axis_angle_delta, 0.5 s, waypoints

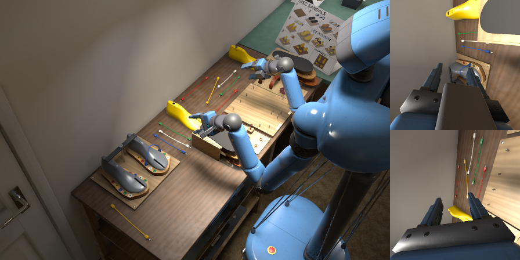R 556 -221 1052, 82 0 -57, -56 -26 -79, 60. L 555 219 1051, 82 0 -58, -55 26 -79, 60. Base. Camera -118 1135 2285, 39 -54 -75, -80 -60 0

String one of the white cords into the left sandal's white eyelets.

right position: 2.2 -2.1 -2.0; rotation: -0.39 0.52 -0.76 8.1; gripper: 5.4
left position: -0.2 1.1 0.0; rotation: -0.99 0.11 0.02 0.1
